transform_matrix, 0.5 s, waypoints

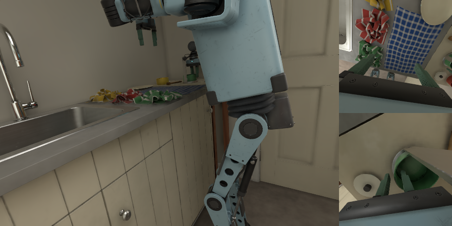R 359 -491 958, -1 0 -100, 98 -21 -1, 30. L 429 -56 1184, 0 0 -100, 0 -100 0, 110. Base. Camera -163 771 1064, 51 -82 -26, -86 -50 -12
right matrix: 0.209 0.978 -0.007 0.359 0.978 -0.209 0.003 -0.491 0.002 -0.008 -1.000 0.958; gripper: 0.030
left matrix: 1.000 0.000 0.002 0.429 0.000 -1.000 -0.001 -0.056 0.002 0.001 -1.000 1.184; gripper: 0.110
base: 0.000 0.000 0.000

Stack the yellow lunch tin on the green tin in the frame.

right matrix: 0.209 0.978 -0.007 0.371 0.978 -0.209 0.004 -0.492 0.002 -0.008 -1.000 1.114
